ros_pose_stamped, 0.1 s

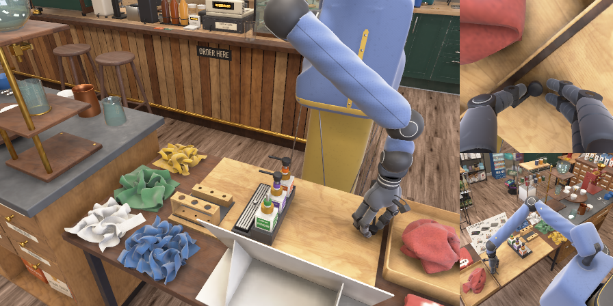R 652 241 37, 0 0 -100, 73 -68 0, 37, tips 0 -31 177, 15 28 178, -15 29 178. Base. Camera 1486 165 803, -74 -38 -56, -45 89 -1
pose: {position: {x: 0.6515, y: 0.2412, z: 0.0372}, orientation: {x: 0.917, y: 0.398, z: 0.000, w: 0.002}}
gripper: {position: 0.0368}
thumb: {thumb_x: 0.0000, thumb_y: -0.0305, thumb_z: 0.1767}
index: {index_x: 0.0152, index_y: 0.0284, index_z: 0.1778}
middle: {middle_x: -0.0152, middle_y: 0.0290, middle_z: 0.1777}
base: {forward: 0.0000, left: 0.0000, turn_left: 0.000}

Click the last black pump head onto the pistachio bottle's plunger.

pose: {position: {x: 0.6511, y: 0.2414, z: 0.0355}, orientation: {x: 0.917, y: 0.399, z: 0.001, w: 0.002}}
gripper: {position: 0.0292}
thumb: {thumb_x: 0.0000, thumb_y: -0.0256, thumb_z: 0.1767}
index: {index_x: 0.0152, index_y: 0.0245, index_z: 0.1778}
middle: {middle_x: -0.0152, middle_y: 0.0250, middle_z: 0.1777}
